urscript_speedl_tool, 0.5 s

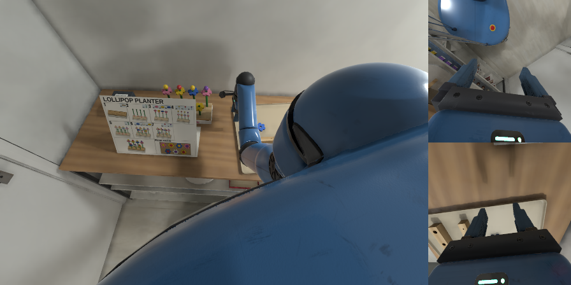R 112 711 580, -9 100 -1, -9 0 100, 56. L -238 750 -103, 0 100 0, -82 0 -58, 94. Base. Camera 794, 0 87 50, 100 0 0

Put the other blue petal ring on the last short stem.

speedl(in_tool([-0.113, 0.013, -0.022, -0.04, 0.01, 0.48]), a=5) # right
rq_move(102) # right
speedl(in_tool([0.000, 0.000, 0.000, 0.00, 0.00, 0.00]), a=5) # left
rq_move(0) # left
set_base([0.000, 0.000, 0.000])
